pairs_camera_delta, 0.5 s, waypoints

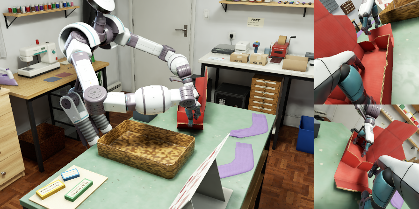R 210 100 1692, 16 88 44, 43 -47 77, 30, tips 24 24 135, 24 95 138, 8 54 93. L 216 29 1947, 0 92 40, -52 -35 78, 69, tips 19 3 153, 19 -119 154, 9 -54 86. Base. Camera 843, 0 -91 -41

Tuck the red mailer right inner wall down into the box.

R: position x=-2 y=+63 z=-9 rotation rx=+0.8 ry=+0.3 rz=+0.3 grip=+1 thumb thumb_x=+2 thumb_y=-1 thumb_z=+1 index index_x=+0 index_y=+0 index_z=+0 middle middle_x=+0 middle_y=+0 middle_z=+0 | L: position x=-1 y=+19 z=+11 rotation rx=-0.3 ry=+0.1 rz=+0.1 grip=-15 thumb thumb_x=+3 thumb_y=-9 thumb_z=+1 index index_x=+2 index_y=+8 index_z=+1 middle middle_x=+0 middle_y=-1 middle_z=-4 | base forward=+0 left=+0 turn_left=+0.0
